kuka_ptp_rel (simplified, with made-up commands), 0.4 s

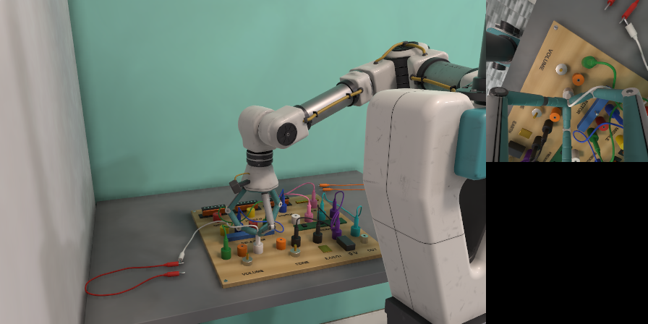R joints 101 21 -110 117 89 -72 103, 472 29 36, -1 0 -100, 99 -13 0, 3, tips 0 -6 165, 10 6 165, -5 3 165. Torso joints 333. Base. Camera -262 416 516, 86 -40 -31, -43 -90 -1

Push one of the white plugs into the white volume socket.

PTP_REL {A1 3.04, A2 0.60, A3 3.40, A4 0.67, A5 4.60, A6 -2.76, A7 -3.24}
GRIP(28.4)
SET_thumb({thumb_x 0.0, thumb_y -13.6, thumb_z 5.3})
SET_index({index_x 16.7, index_y 9.7, index_z 7.1})
SET_middle({middle_x -14.7, middle_y 9.0, middle_z 6.2})
